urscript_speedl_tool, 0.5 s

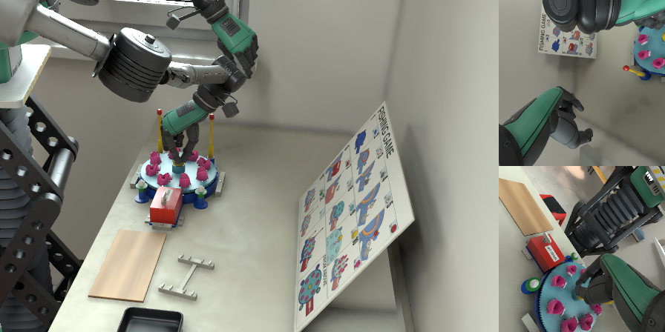R -119 686 1186, -2 99 10, -96 1 -28, 0, tips 15 39 124, 17 50 125, 6 43 68, -10 41 61, -21 40 55. L 8 553 1402, 23 88 40, -67 -15 73, 25, tips 15 -19 124, 15 -74 126, 6 -44 74, -10 -40 66, -22 -39 60. Base. Camera 1549, 3 51 86, 100 -5 0

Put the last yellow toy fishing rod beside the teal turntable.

speedl(in_tool([0.046, 0.026, -0.092, 0.00, 0.00, 0.00]), a=5) # right
rq_move(153) # right
set_thumb([0.000, -0.070, 0.002]) # right
set_index([-0.005, 0.077, 0.004]) # right
set_middle([0.000, 0.000, 0.012]) # right
set_ring([0.000, 0.000, 0.004]) # right
set_little([0.000, 0.000, 0.004]) # right
speedl(in_tool([0.000, 0.000, 0.000, 0.00, 0.00, 0.00]), a=5) # left
rq_move(190) # left
set_thumb([0.000, 0.000, 0.000]) # left
set_index([0.000, 0.000, 0.000]) # left
set_middle([0.000, 0.000, 0.000]) # left
set_ring([0.000, 0.000, 0.000]) # left
set_little([0.000, 0.000, 0.000]) # left
set_base([0.000, 0.000, 0.000])
